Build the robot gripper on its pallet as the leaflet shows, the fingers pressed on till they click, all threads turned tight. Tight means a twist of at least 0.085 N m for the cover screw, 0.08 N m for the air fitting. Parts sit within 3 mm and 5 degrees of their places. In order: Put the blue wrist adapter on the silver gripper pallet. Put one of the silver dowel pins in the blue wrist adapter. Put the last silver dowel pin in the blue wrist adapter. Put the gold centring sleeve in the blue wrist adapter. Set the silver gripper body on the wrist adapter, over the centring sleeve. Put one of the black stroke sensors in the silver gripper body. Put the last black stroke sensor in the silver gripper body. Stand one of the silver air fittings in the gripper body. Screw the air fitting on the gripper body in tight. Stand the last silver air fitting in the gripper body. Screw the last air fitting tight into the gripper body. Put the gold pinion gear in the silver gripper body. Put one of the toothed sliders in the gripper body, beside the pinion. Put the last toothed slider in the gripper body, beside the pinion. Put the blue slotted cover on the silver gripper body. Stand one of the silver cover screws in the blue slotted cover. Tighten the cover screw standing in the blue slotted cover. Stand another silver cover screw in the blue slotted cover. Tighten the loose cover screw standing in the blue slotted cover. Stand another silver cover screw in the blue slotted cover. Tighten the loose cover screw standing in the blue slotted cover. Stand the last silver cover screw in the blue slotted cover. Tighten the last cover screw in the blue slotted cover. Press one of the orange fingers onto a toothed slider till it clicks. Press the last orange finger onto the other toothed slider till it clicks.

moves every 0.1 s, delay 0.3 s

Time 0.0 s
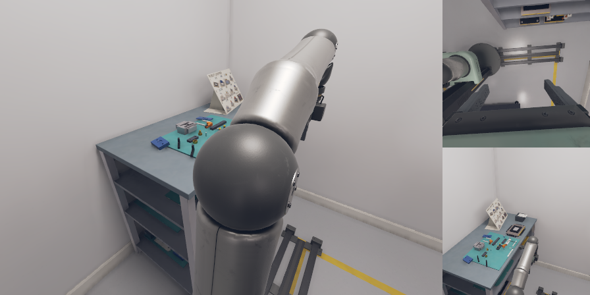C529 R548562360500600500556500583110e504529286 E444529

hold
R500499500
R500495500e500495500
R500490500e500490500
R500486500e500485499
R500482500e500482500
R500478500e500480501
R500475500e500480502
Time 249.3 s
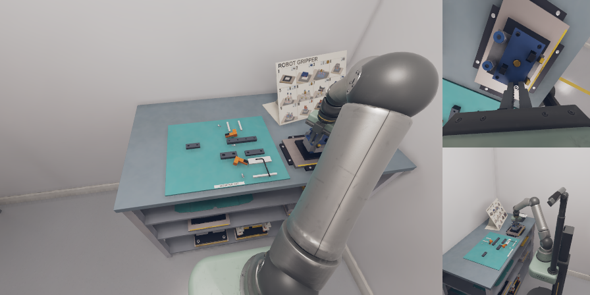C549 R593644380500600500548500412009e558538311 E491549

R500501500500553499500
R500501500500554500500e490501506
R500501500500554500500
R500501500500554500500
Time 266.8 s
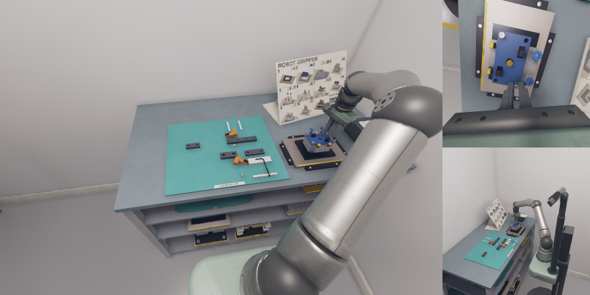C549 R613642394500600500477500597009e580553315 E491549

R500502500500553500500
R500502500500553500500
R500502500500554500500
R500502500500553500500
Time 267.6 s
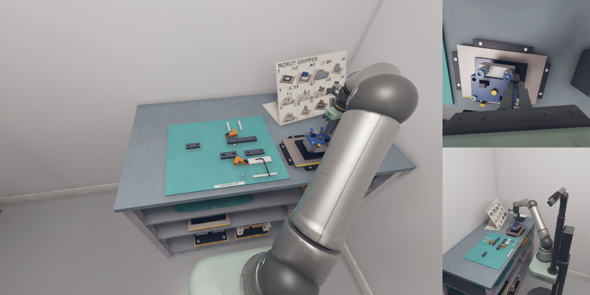C549 R613642394500600500600500506009e569551321 E491549

R500502500500553500500
R500502500500553500500
R500502500500553500500
R500502500500554500500
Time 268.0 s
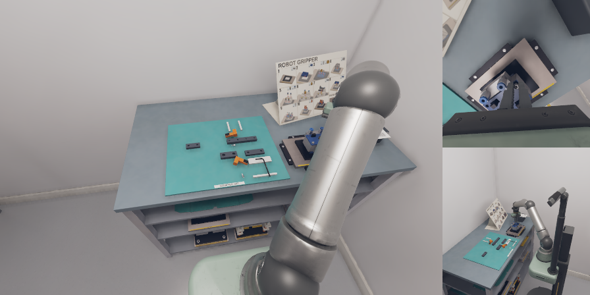C549 R613642394500600500579500439009e564552325 E491549

R500502500500554500500
R501502500500553500500
R501502500500553500500
R501502500500553500500
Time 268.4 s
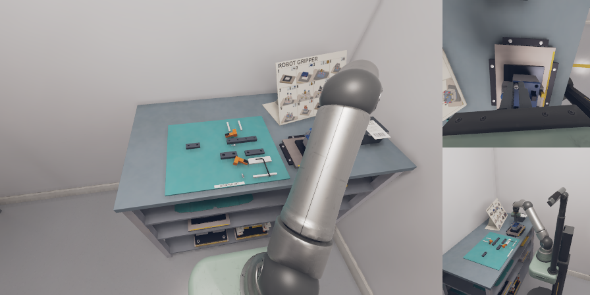C549 R613642394500600500499500400009e559553328 E491549

R500502499500553500500
R500502499499554500500
R500502499499553500500
R500502499500549500500
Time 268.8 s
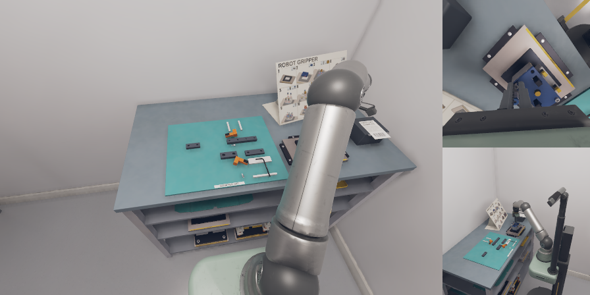C549 R613642394500600501426500432009e554554331 E491549

R500502499500542500500
R500502499499525500500
R500502499499508500500
hold
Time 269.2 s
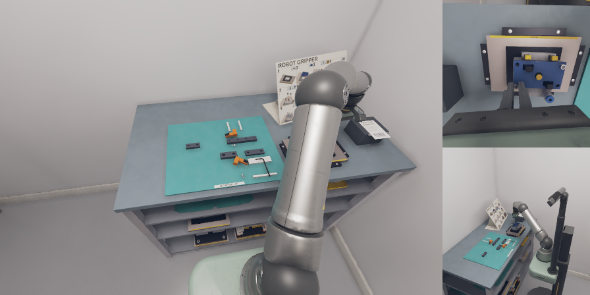C549 R613642394500600501400500494009e549557335 E491549

hold
R500502499499499500510
R500502499500499500506
hold
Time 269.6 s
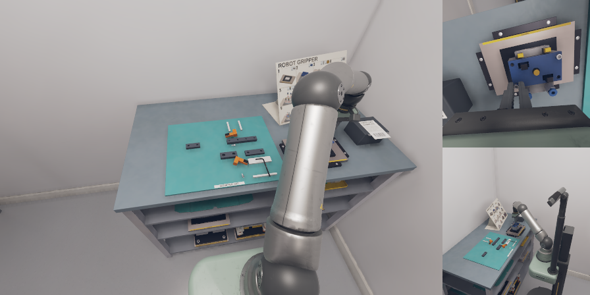C549 R613642394500600500400500497013e549557335 E491549

R500500500500500500500
R500498500499496500500
R500493500500490500500
R500490500500479500500
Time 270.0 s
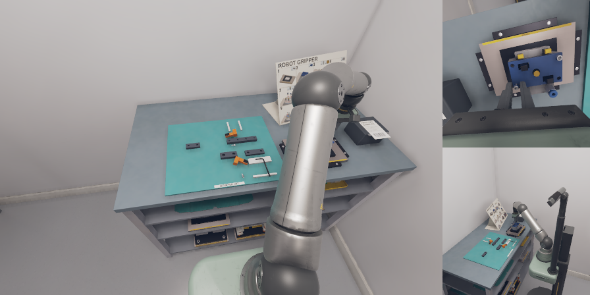C549 R613643394500600500400500497015e549557335 E491549

R500491500500466500500
R500494500500456500500
R501496500500450500500
R500498500500448500500
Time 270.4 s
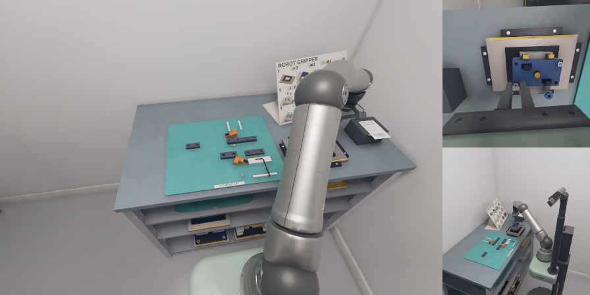C549 R613639394500600500410500457015e551555333 E491549

R500499500500447500500
R500499500500446500500
R500500500499446500500
R500500500499446500500
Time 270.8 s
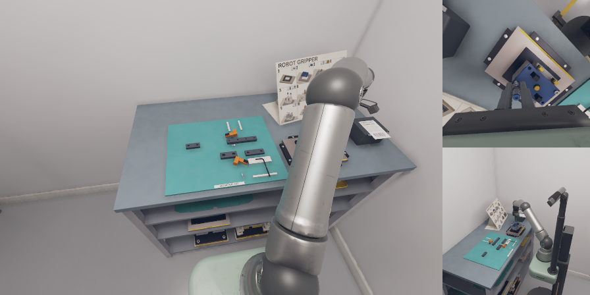C549 R613638394500600500458500409015e555552329 E491549

R500500500500446500500
R500500500500447501500
R500500500500447501500
R500500501500446500500
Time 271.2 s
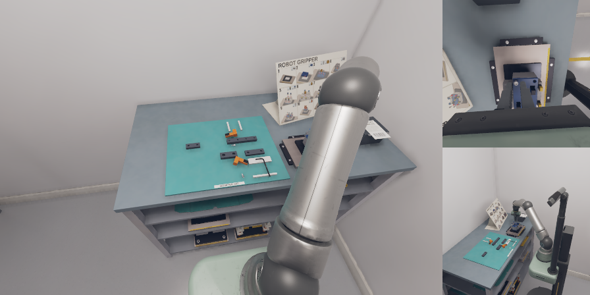C549 R613638394500600500548500412015e560551326 E491549

R500500500500446500500
R500500500500447500500
R500500500500447500500
R500500500500446500500
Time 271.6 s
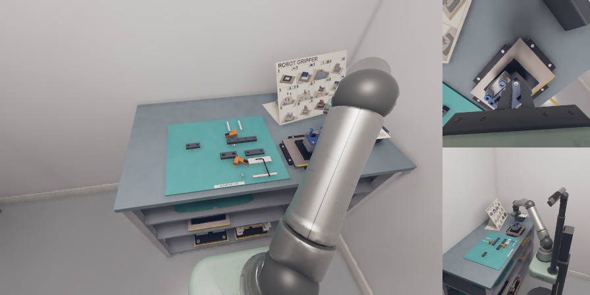C549 R613638394500600500597500475015e565550323 E491549

R500500500500446500500
R500500500500446500500
R500500500500447500500
R500500500500447500500
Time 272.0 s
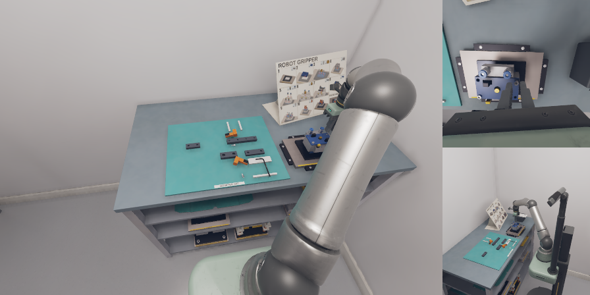C549 R613638394500600500589500546015e570550320 E491549

R500500500500446500500
R500500500500446500500
R500500500500447500500
R500502500500448500500
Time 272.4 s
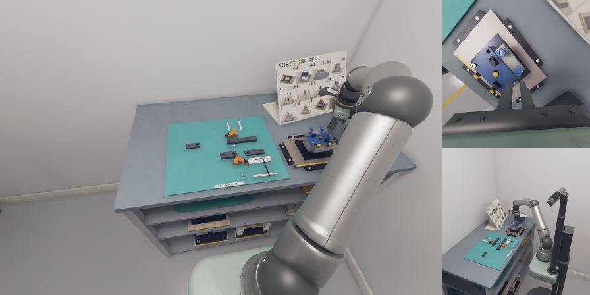C549 R613638394500600500527500596015e575551317 E491549

R500505500500451500500
R500508500500458500500
R500510500500469500500
R500509500500479500500e510506497
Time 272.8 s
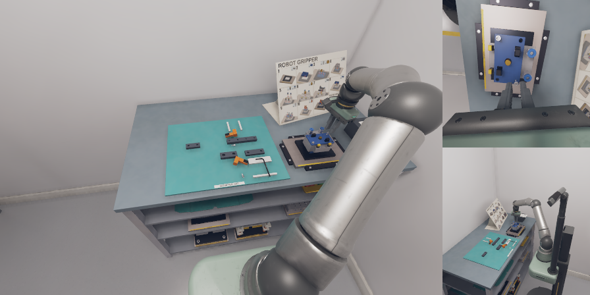C549 R613639394500600500451500587015e580552314 E491549

R500504500500487500500e507504497
R500501500500493500485e503501499
hold
hold
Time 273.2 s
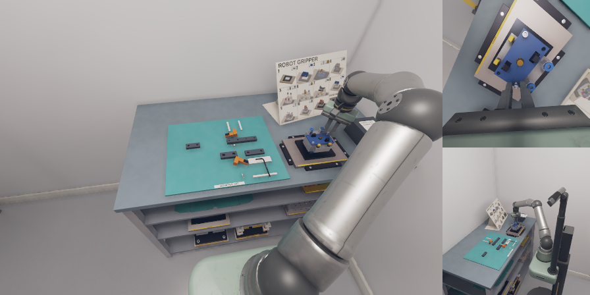C549 R613642394500600500423500563015e583554313 E491549

hold
R500501500500510500500
R500501500500527500500
R500501500500542500500
R500501500500550500500
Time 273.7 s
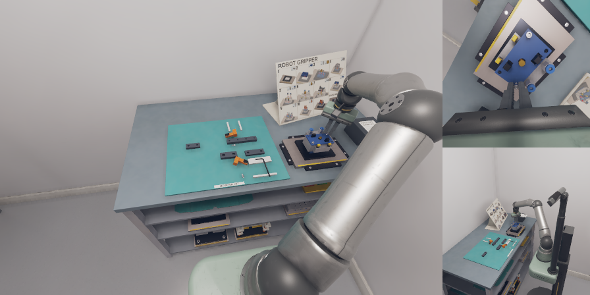C549 R613642394500600500423500564009e583554313 E491549

R500502500500553500500
R500502500500553500500
R500502500500554500500
R500502500500554500500
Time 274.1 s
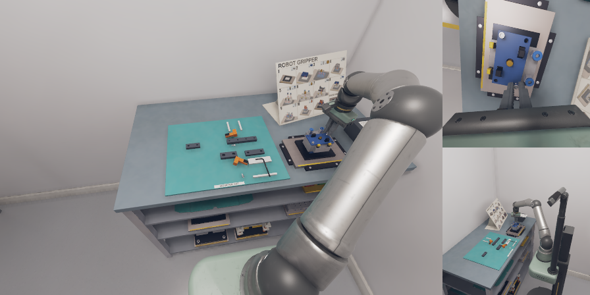C549 R613642394500600500477500597009e579553316 E491549

R500502500500554500500
R500502500500554500500
R500502500500554500500
R500502500500553500500
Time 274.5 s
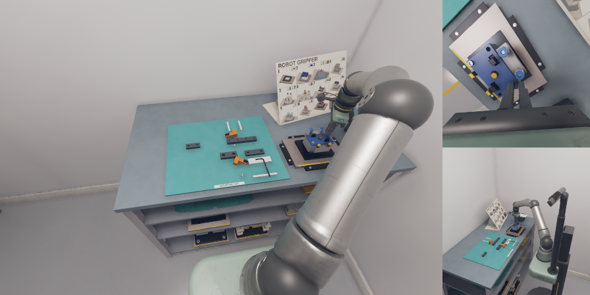C549 R613642394500600500556500583009e573552319 E491549

R500502500500553500500
R500502500500554500500
R500502500500554500500
R500502500500554500500
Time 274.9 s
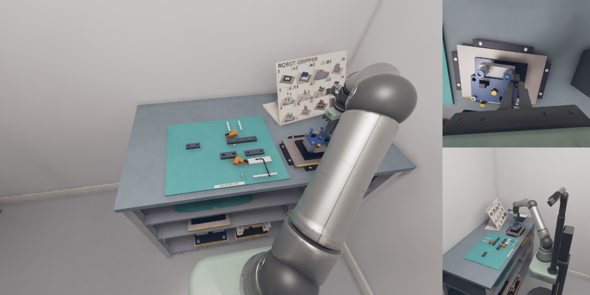C549 R613642394500600500600500506009e568551322 E491549

R500502500499554500500
R500502500499554500500
R500502500500554500500
R500502500500553500500
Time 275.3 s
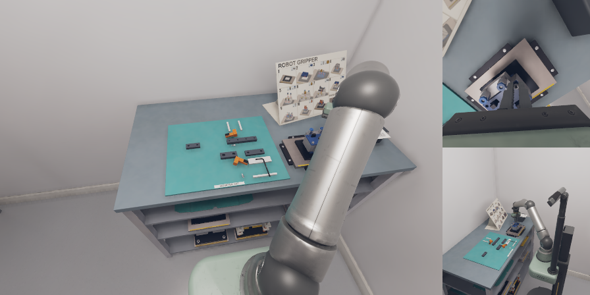C549 R613642394500600500579500439009e563552325 E491549

R500502500500554500500
R500502500500554500500
R500502500500554500500
R500502499500554500500
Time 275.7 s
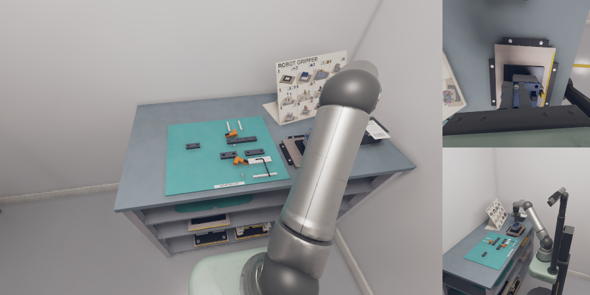C549 R613642394500600500499500400009e558553329 E491549

R500502499500553500500
R500502499499553500500
R500502499499552500500
R500502499500548500500
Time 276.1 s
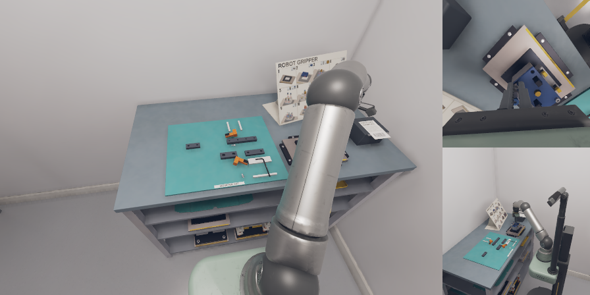C549 R613643394500600501426500432009e553555332 E491549

R500502499500534500500
R500502499499516500500
hold
hold
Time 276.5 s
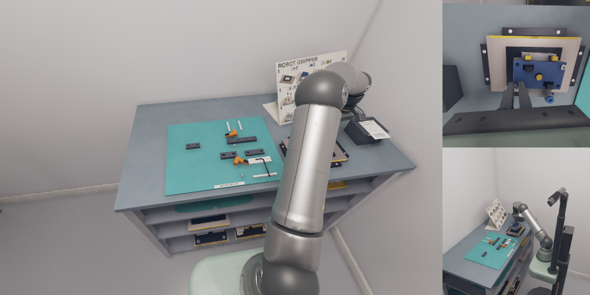C549 R613643394500600501401500489009e549557335 E491549

R500502499500500500510
R500502499500500500506
hold
hold
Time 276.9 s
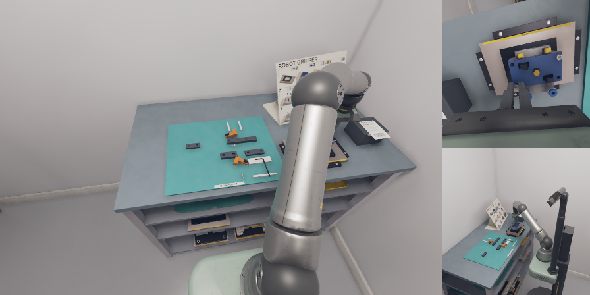C549 R613643394500600500400500497009e549557335 E491549

R501499500500499500500
R501496500500493500500
R500492500500485500500
R499490500500473500500
